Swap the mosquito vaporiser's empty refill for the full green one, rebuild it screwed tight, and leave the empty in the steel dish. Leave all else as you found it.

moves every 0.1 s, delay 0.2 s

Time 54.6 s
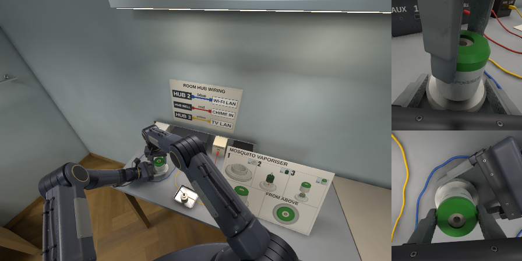C540 R447675377500600500401500512059e493586321 L449688379578537550554499416086e403601305

R501499499501556500500
R501499499500556500500
R501500500500556500500
R501499499500556500500
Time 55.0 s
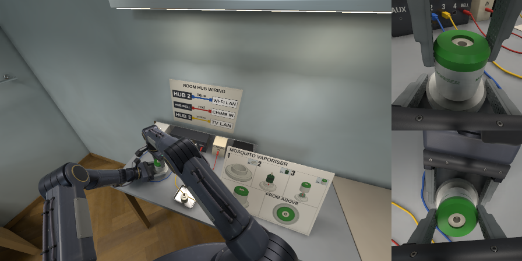C540 R447675377500600500442500581059e489587318 L449688379578537550554500416086e403601305

R502499499500556500500
R502499499500556500500
R502499499500555500500
R501499499500549500500
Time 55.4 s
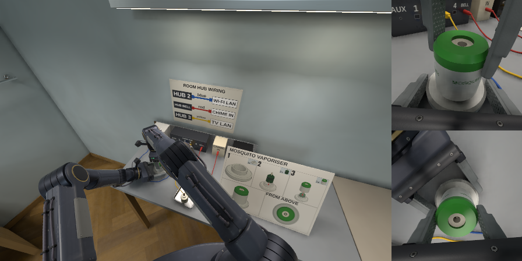C540 R447675378500600500520500598059e486588315 L449688379578537550554499416086e403601305

R501499499500540500510
R501499499500524500509
hold
R501499499500501500500
